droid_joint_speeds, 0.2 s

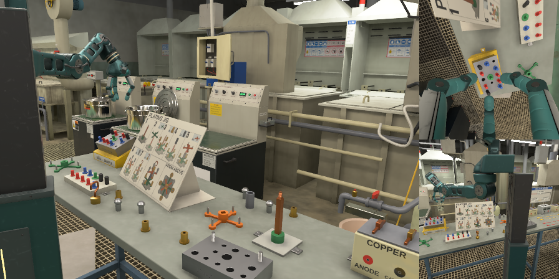R joints 35 78 40 -41 -104 -117, 534 -403 317, 0 0 -100, 40 92 0, 47, tips 0 -32 152, 27 16 152, -27 16 152. Torso joints 718. Base. Camera -969 -129 491, 88 -42 -24, -43 -90 1

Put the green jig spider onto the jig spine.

[0.01, 0.01, -0.02, 0.00, 0.02, 0.00, 0.68, 0.000, 0.000, 0.000, 0.000, 0.000, 0.000, 0.000, 0.000, 0.000, 0.000, 0.046, 0.002, 0.48]
